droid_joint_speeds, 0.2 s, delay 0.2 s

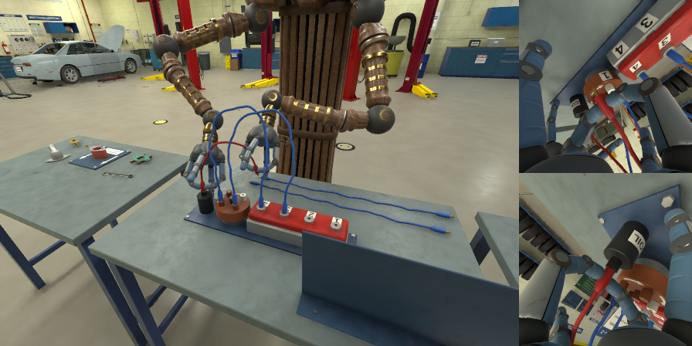R joints 49 79 -130 107 3 -43 4, 744 -192 110, 70 19 -68, -30 95 -3, 10, tips 0 -16 161, 122 0 174, -2 14 160, -131 0 169. L joints 34 37 -98 114 1 -93 -20, 623 -34 150, 62 0 -79, 1 100 1, 10, tips 0 14 161, 115 0 177, 2 -15 161, -116 0 177. Torso joints 533. Base. Camera 1316 283 592, -79 -34 -51, -39 92 -2

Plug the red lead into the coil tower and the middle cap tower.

[0.00, 0.00, 0.00, 0.00, 0.00, 0.00, 0.00, 0.85, 0.000, -0.006, 0.003, 0.034, 0.000, -0.029, -0.003, 0.000, 0.004, -0.019, 0.005, -0.019, 0.00, 0.00, 0.00, 0.00, 0.00, 0.00, 0.00, 1.00, 0.000, 0.000, 0.000, 0.000, 0.000, 0.000, 0.000, 0.000, 0.000, 0.000, 0.000, 0.000, 0.000, 0.000, 0.000, 0.00]
